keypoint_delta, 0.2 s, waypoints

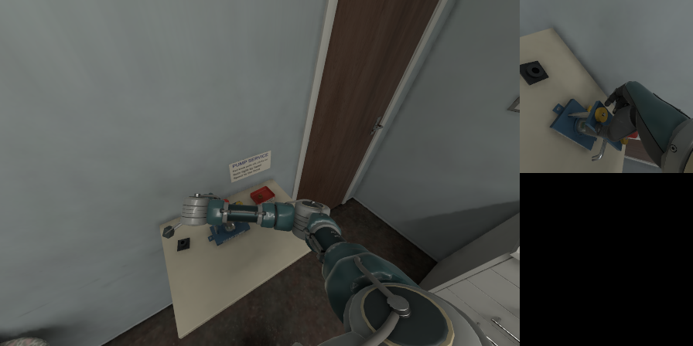R -186 572 408, 29 94 20, -54 -1 84, 26, tips 15 18 124, 15 75 125, 6 43 74, -10 40 66, -21 39 59. Base. Camera 1619, 0 65 76, 100 0 0

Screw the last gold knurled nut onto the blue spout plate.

R508501491492500527481499507t500501500i500499500m500501501r500500501l500500501 B500500500
